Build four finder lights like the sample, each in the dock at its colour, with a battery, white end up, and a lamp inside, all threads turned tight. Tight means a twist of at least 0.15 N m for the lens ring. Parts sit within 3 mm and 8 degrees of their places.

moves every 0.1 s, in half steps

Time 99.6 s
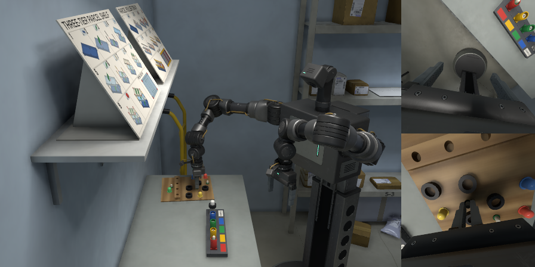C522 R493756691500600500496500600011e519651734 L577694561500600500451500587110e598602508

R507438461
R511436429
R514442403
R517450387e454474420 Le500502500
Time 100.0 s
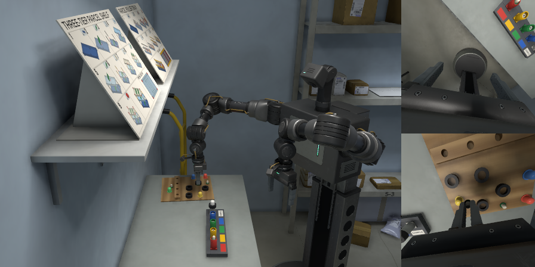C522 R495744679500600499496501600011e516646729 L577694561500600500451500587110e598602508

R517456383
R519458384
R519460384
R519466386
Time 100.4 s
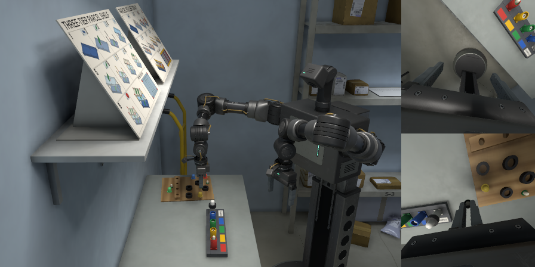C522 R499736656500600500496500600011e507642711 L577694561500600500451500587110e598602508

R520472382
R518482381e479488384
R518492377e484486377
R519496375e491476370
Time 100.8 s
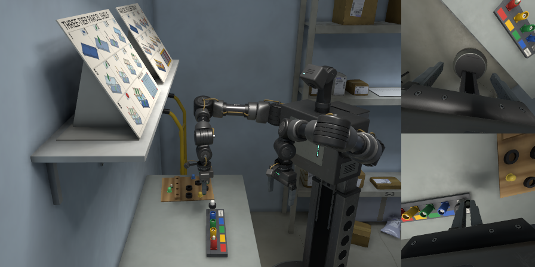C522 R502732633500600500496500600011e502639688 L577694561500600500451500587110e598602508

R519494375e501478370
R518496377
R520496380
R520494378
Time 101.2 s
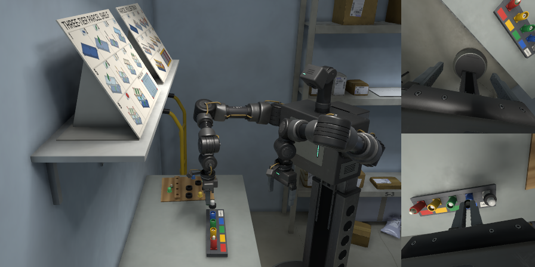C522 R506731611500600500496500600011e504637664 L577694561500600500451500587110e599602508

R520498380
R519504384
R516508393
R512514423
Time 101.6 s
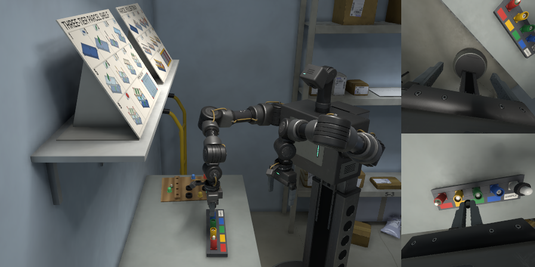C522 R510732585500600500496500600011e510639641 L577694561500600500451500587110e598602508

R507518452
R502514480
hold
hold
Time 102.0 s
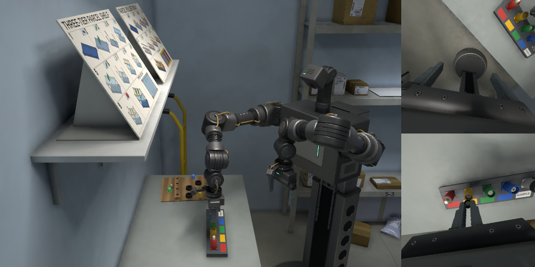C522 R511734579500600500496500600011e513642635 L577694561500600500451500587110e598602508

hold
hold
R502512502
R499528504
